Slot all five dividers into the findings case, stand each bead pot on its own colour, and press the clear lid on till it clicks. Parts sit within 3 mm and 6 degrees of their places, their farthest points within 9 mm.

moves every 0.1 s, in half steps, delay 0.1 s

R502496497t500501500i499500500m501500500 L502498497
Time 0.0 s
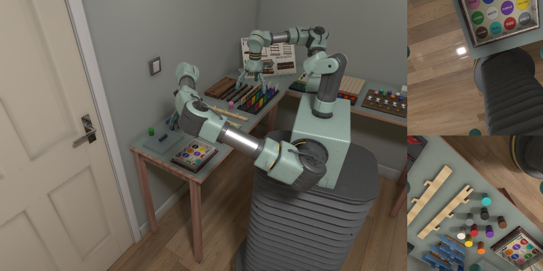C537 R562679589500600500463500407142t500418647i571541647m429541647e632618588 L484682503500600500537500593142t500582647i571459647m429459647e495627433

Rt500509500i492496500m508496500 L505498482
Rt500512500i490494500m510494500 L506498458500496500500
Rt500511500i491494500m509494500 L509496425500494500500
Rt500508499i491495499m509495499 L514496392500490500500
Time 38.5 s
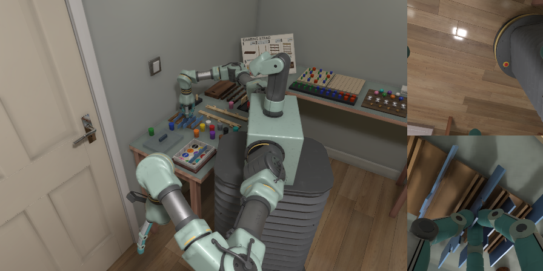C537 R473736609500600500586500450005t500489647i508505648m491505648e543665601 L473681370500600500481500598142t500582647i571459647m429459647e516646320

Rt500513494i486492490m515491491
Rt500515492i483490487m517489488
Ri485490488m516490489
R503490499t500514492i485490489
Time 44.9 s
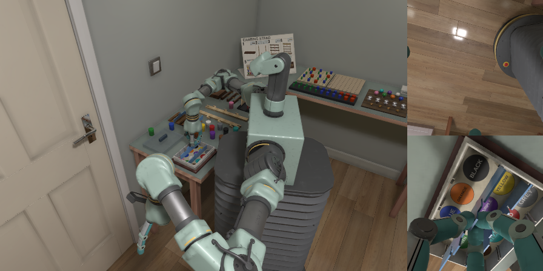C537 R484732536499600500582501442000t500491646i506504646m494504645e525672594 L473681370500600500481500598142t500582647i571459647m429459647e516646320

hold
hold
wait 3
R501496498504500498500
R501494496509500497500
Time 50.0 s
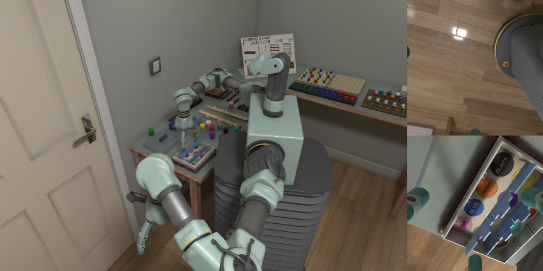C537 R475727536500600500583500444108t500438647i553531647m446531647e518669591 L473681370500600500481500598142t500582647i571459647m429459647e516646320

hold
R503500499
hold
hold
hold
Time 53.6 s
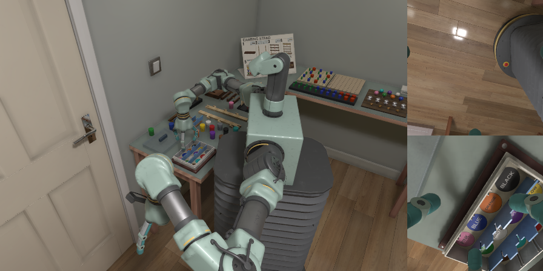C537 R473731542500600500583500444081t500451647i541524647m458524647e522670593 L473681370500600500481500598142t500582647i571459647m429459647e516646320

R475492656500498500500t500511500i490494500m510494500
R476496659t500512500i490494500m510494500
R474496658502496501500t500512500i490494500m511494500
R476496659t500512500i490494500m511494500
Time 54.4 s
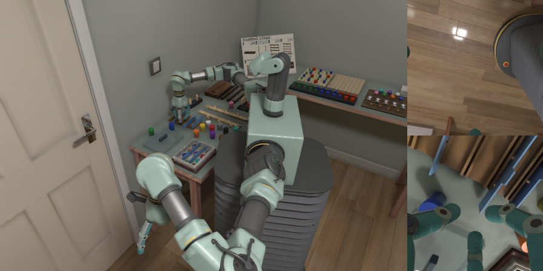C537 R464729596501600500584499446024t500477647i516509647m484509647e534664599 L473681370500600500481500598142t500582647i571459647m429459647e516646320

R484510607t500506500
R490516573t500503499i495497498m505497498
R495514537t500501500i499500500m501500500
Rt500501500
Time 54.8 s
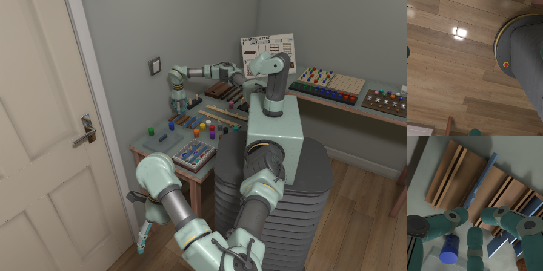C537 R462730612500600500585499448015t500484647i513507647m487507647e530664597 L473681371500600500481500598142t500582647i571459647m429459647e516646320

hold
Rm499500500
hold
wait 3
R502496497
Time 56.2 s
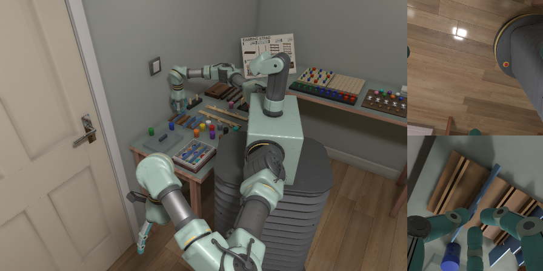C537 R462733614500600500585500448014t500485647i513508647m487507647e530665597 L473681370500600500481500598142t500582647i571459647m429459647e516646320

R501522498499500502500
hold
hold
hold
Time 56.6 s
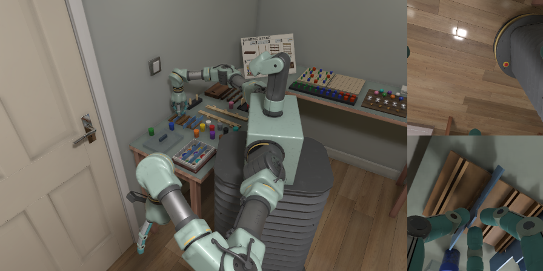C537 R462736614500600500585500448014t500485647i513508647m487507647e530667597 L473681370500600500481500598142t500582647i571459647m429459647e516646320

R503498499
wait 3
Rt500505500i496497500m504498500
Ri495497500
Rt500505500m504498500
Rt500505500i495497500m505497500
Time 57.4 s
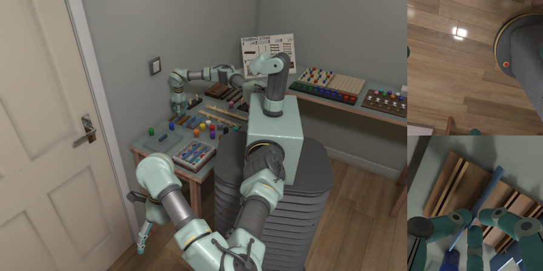C537 R462736614500600500585500448008t500488647i510506647m489506647e530667597 L473681370500600500481500598142t500582647i571459647m429459647e516646320

Rt500501500i499499500m505497500
Ri499499499m505497499
Rt500505498i494496497m505497497
Rt500512495i488493493m510494493
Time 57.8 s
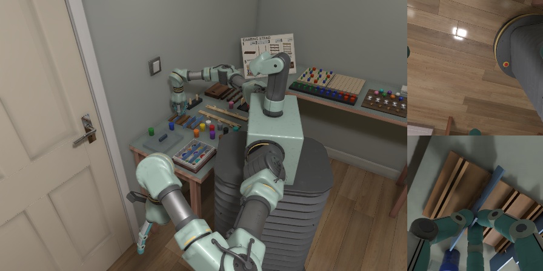C537 R462736614500600500585500448004t500489648i509505648m492505648e530667597 L473681370500600500481500598142t500582647i571459647m429459647e516646320

Rt500516492i482489489m515491489
Rt500516491i482489488m517489488
R501494498m516489488
R501486498i484489488
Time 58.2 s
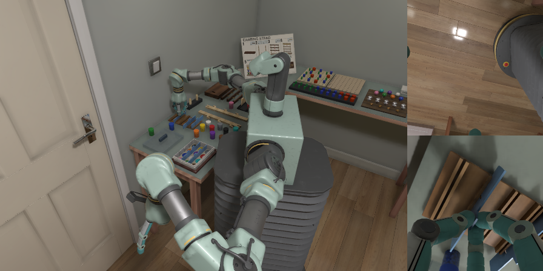C537 R462736614500600500585500448000t500491647i506504647m494505646e530667597 L473681371500600500481500598142t500582647i571459647m429459647e516646320

R501472498
R503450499
R504430493500498500500
R513420466500482500500
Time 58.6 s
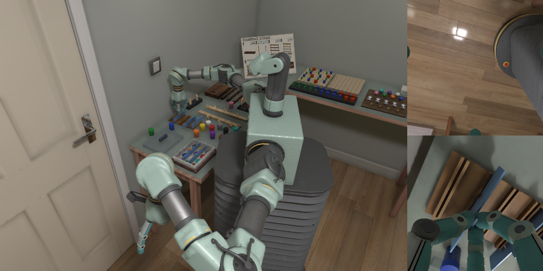C537 R462731614500600500585500448000t500491647i506504646m494504646e530664597 L473681370500600500481500598142t500582647i571459647m429459647e516646320

R522424431501462498500
R534446391501440498500i485488489m515489489
R543472363503428499500
R548490347503422499500
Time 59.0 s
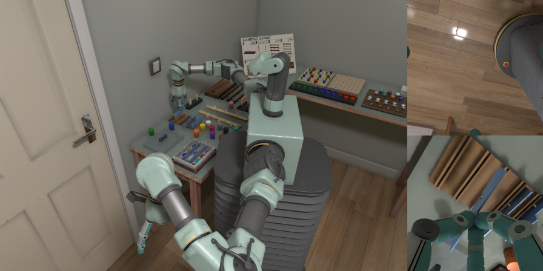C537 R464721605500600501593500462000t500491647i506504646m494504646e534660599 L473681370500600500481500598142t500582647i571459647m429459647e516646320

R550498341503420499500
R549498338502418501500
R549500338500418500500
R549500338500416500500e469494492
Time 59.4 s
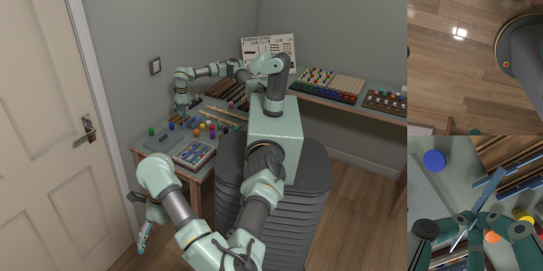C537 R472720577499600503599501512000t500491647i506504646m494504646e538660600 L473681370500600500481500598142t500582647i571459647m429459647e516646320

R549500338500416500500
R551500340502418501500
R550502341502418501500i485487489m514488489
R548508347501422503500
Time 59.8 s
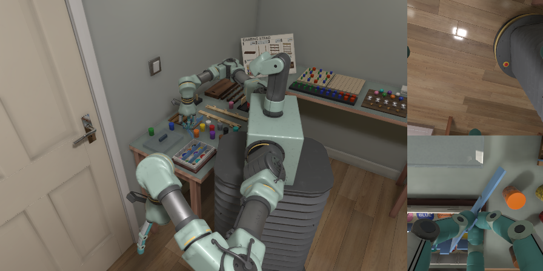C537 R479720551497600503583501555000t500491647i506504646m494504646e530659597 L473681370500600500481500598142t500582647i571459647m429459647e516646320

R543516363499428502500
R534530402497450501500
R519540446498472499500
R512534479
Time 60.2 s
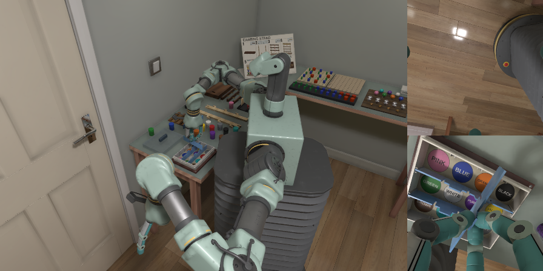C537 R485723532495600502560501580000t500491647i506504647m494504646e520660593 L473681370500600500481500598142t500582647i571459647m429459647e516646320

hold
hold
R502500501499500502500
hold
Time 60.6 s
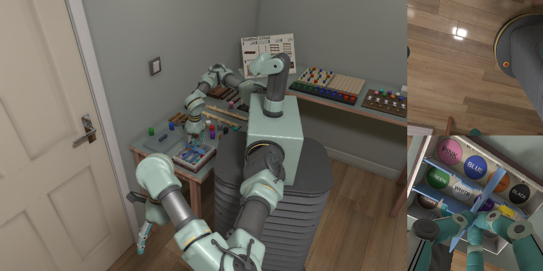C537 R486727529496600502556501583000t500491647i506504647m494504646e518663591 L473681370500600500481500598142t500582647i571459647m429459647e516646320

Rt500516491i486487489m514488489
R502500501502500501500
R502502501503500502500
R502506501
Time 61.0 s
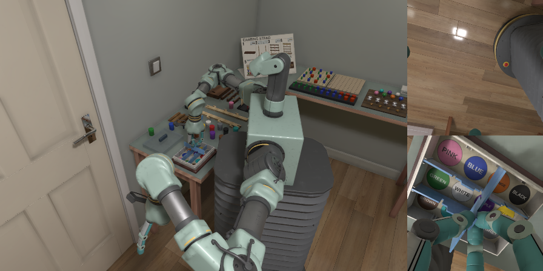C537 R486728529495600502556501583000t500491647i506504647m494504646e518663591 L473681370500600500481500598142t500582647i571459647m429459647e516646320

R500508500
R503510499503500499500
R506508499
R506506499501500498500
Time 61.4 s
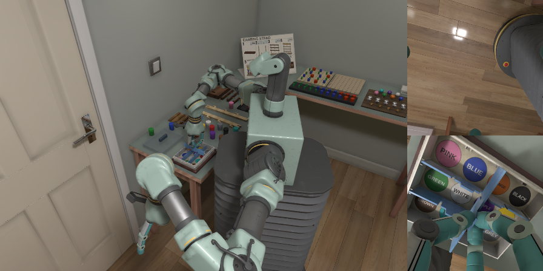C537 R486729529495600504556500583000t500491647i506504647m494504646e517664591 L473681370500600500481500598142t500582647i571459647m429459647e516646320

R503506499497500498500
R502508501496500495500
R498510503494500494500
R498512503494500494500i487487490m513488490
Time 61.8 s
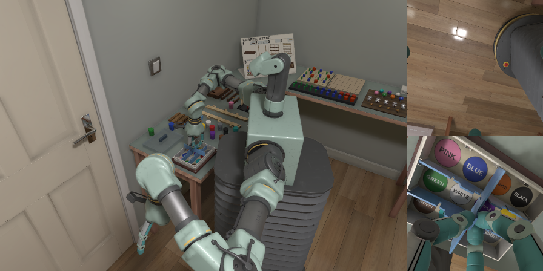C537 R486730529496600502556500583000t500491647i506504646m494504646e517665591 L473681370500600500481500598142t500582647i571459647m429459647e516646320

R499514504
R501516503499500497500
R501518503t500515491i483490487m516490488
R501522503
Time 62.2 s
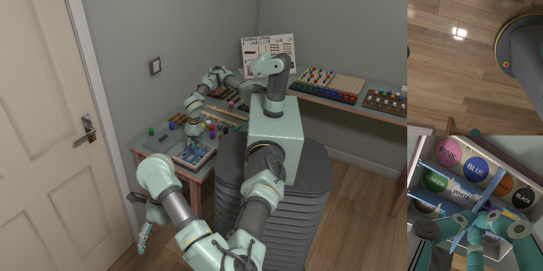C537 R486731529498600501556500583000t500491647i505504646m494504646e517666591 L473681370500600501481499598142t500582647i571459647m429459647e516646320

R502524504
R502524504
R502522504
R502518504i484489489
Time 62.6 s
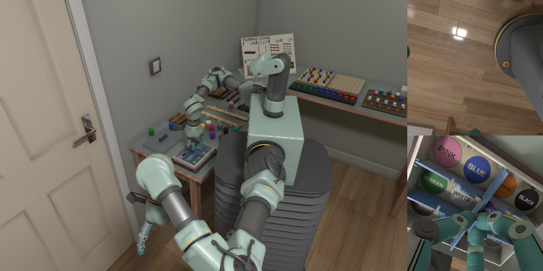C537 R486734529499600501556500583000t500492646i505504645m494504646e517667591 L473681370500600501481500598142t500582647i571459647m429459647e516646320

Rm516490489
hold
hold
R502506504t500508496i491494494m509494494
R502496504t500501500i499499500m501499500
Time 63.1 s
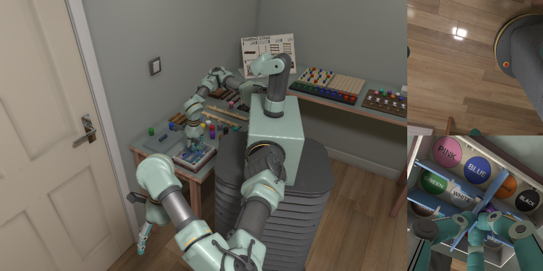C537 R486734529498600501556500583000t500492646i505505645m494505645e517667591 L473681370500600501481499598142t500582647i571459647m429459647e516646320

Rt500499500i501501500m499501500
R501496503t500498500i502501500m498501500
Rt500497499i503501499m497501499
R502496501t500493500i507503500m494503500
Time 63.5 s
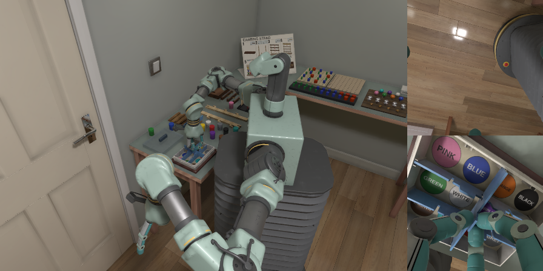C537 R486734529499600501556500583004t500489647i507506646m492506646e517667591 L473681370500600500481500598142t500582647i571459647m429459647e516646320

R502490501t500484500i516508501m486507501
R502482501t500478500i521511501m480511501
R502476501t500474500i525513501m476513501
R501476498m482510500
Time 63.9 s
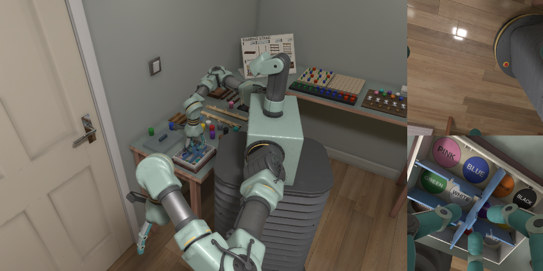C537 R485732529499600501556500583040t500470647i523514646m477514647e517666591 L473681370500600500481500598142t500582647i571459647m429459647e516646320

R497482493
R492488487498502499500
R489494483i502501500m498501500
R489496481
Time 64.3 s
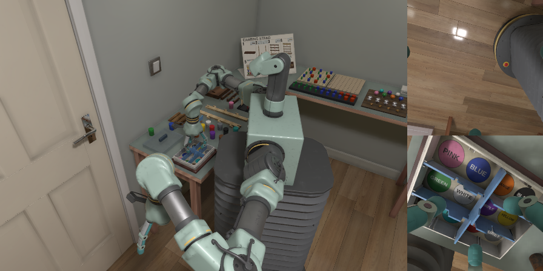C537 R484729527499600501556500583071t500456647i537522647m463522646e516665590 L473681370500600500481500598142t500582647i571459647m429459647e516646320

R489498481
R489498483498500499500
R493498488
R497498493
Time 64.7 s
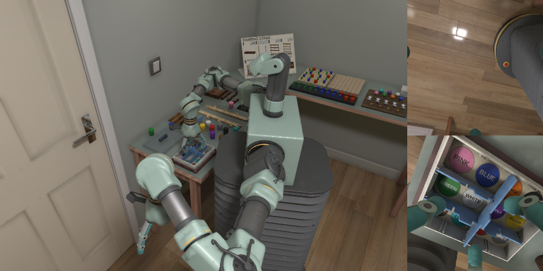C537 R482729525500600500556500583071t500456647i537522647m462522647e513665588 L473681370500600500481500598142t500582647i571459647m429459647e516646320

R499498497500500500500
hold
R502498501
hold
hold
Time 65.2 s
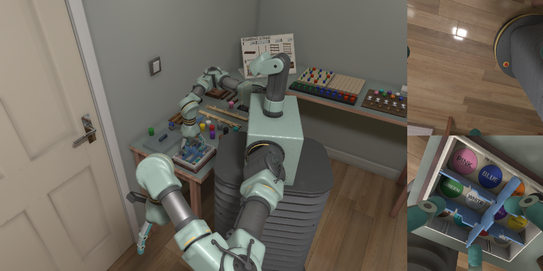C537 R482729524500600500556500583071t500456647i537522647m462522647e512665587 L473681370500600500481500598142t500582647i571459647m429459647e516646320

hold
hold
R503498502
R502498504
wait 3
R502500501
R503504499
R503508499
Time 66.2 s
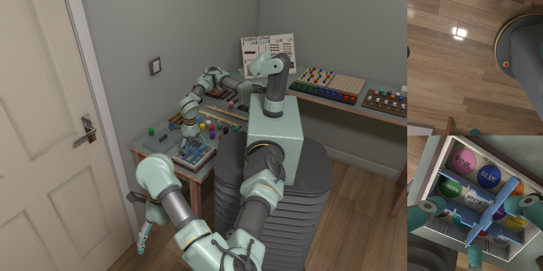C537 R482730524500600500556500583071t500456647i537522647m462522647e512665588 L473681370500600500481500598142t500582647i571459647m429459647e516646320

R503512499
R503512499
R504514501
R504512501
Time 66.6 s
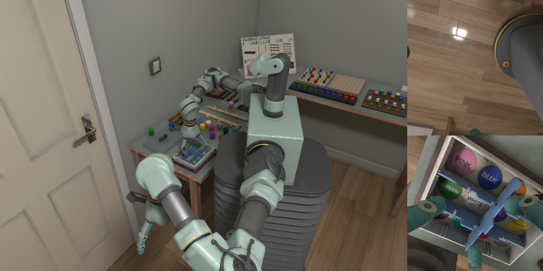C537 R482732524500600500556500583071t500456647i537522647m462522647e512666588 L473681370500600500481500598142t500582647i571459647m429459647e516646320

R503514502
R503516502i501500500
R503520502
R504522501
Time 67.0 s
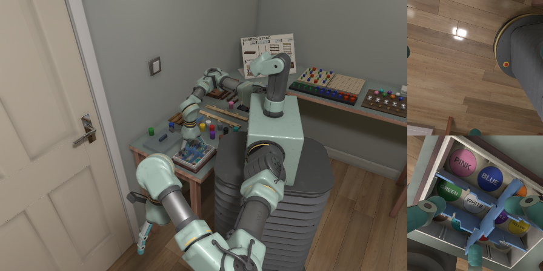C537 R482733524499600501556500583071t500456647i538522646m462522647e512667587 L473681370500600501481499598142t500582647i571459647m429459647e516646320

R503522499i501501501
R503524499m499500501
R502524501i500501502
R503524502
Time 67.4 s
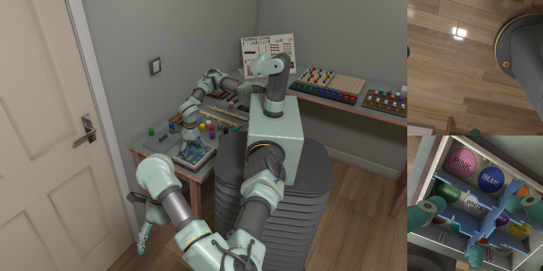C537 R482735524500600501556499583072t500456647i539522646m463523646e512668587 L473681370500600501481500598142t500582647i571459647m429459647e516646320

R503524502m498499501
R503522502i500500501
Rm497499501
Rm497499502
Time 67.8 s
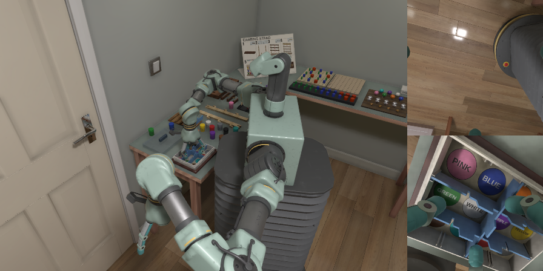C537 R482736524500600501556499583072t500456647i538522647m463523646e512669587 L473681370500600501481499598142t500582647i571459647m429459647e516646320

hold
hold
R504496501497506501500t500507500i494496500m505495501
R504474508497514501500t500512500i490494500m509493501
R507458540499534502500t500512500i489494500m509493501
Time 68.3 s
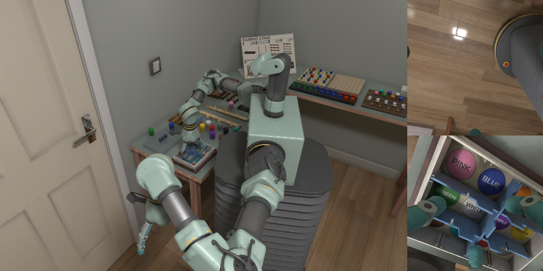C537 R482736524501600501557499582067t500460647i537521647m464521646e512669587 L473681370500600501481500598142t500582647i571459647m429459647e516646320

R509448580499556502500t500512500i489494500m510494500
R515458618499574502500t500512500i489494500m511494500
R514474641499582502500t500512500i489494500m511494500
R514488653499584502500t500512500i489494500m511494500
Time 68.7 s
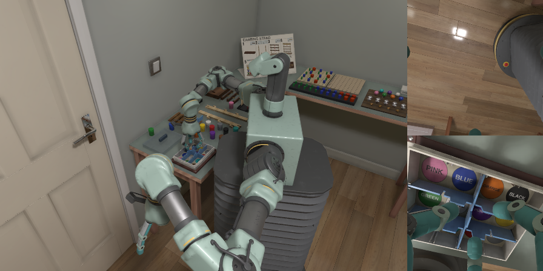C537 R483730534500600500576500565040t500473647i525514647m475514647e521666593 L473681370500600501481500598142t500582647i571459647m429459647e516646320

R513496657500586500500t500502499i497498499m503498499
R513498657500586500500t500507497i491495496m509495496
R516498657501586498500t500501499i498499499m502499499
R516496657502586501500t500507498i493496497m508496497
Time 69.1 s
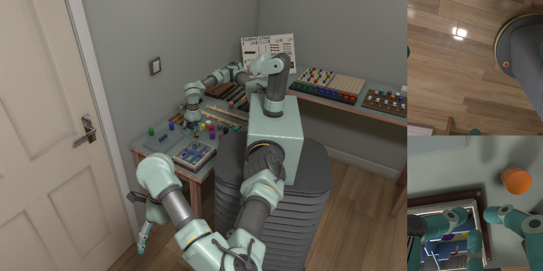C537 R485729559500600499597500523020t500482646i516509646m484509646e541664601 L473681370500600500481500598142t500582647i571459647m429459647e516646320

R516496657502584501500t500509497i489494495m511494495
R514498653502584501500t500512495i485491492m515492492
R513500643500578500500t500496502i504502502m496502502
R510510612501562498500t500496502i504502503m496502503
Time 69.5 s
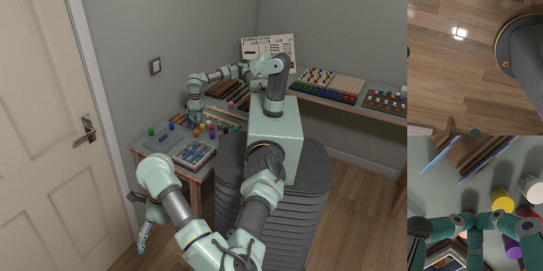C537 R487729587500600500595500470000t500492643i506503642m494503642e556662604 L473681370500600500481500598142t500582647i571459647m429459647e516646320

R509516578503544499500t500494504i506504505m494504505
R505516539502524501500t500497502
R505508518502512501500
hold
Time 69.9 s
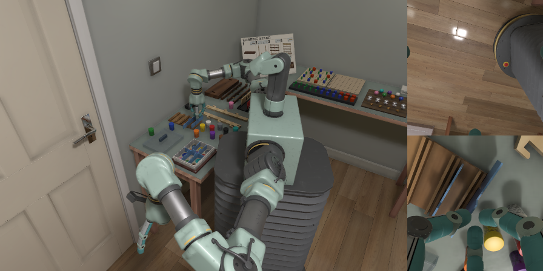C537 R488731600500600500585500448013t500486646i512507646m488507646e558663604 L473681371500600500481500598142t500582647i571459647m429459647e516646320

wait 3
R501498498
hold
R501498496
hold
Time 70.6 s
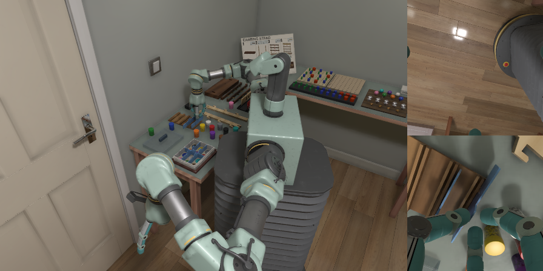C537 R489732600500600500584500446014t500485647i513508647m487507647e558663604 L473681370500600500481500598142t500582647i571459647m429459647e516646320

hold
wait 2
R501506498
R501514498
R501520498
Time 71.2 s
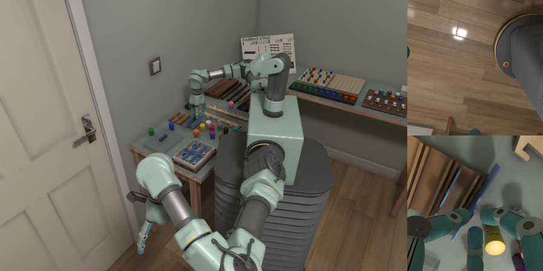C537 R488732600500600500585500447014t500485647i513508647m487508647e558663604 L473681370500600500481500598142t500582647i571459647m429459647e516646320

R501520498
R501514498
hold
hold
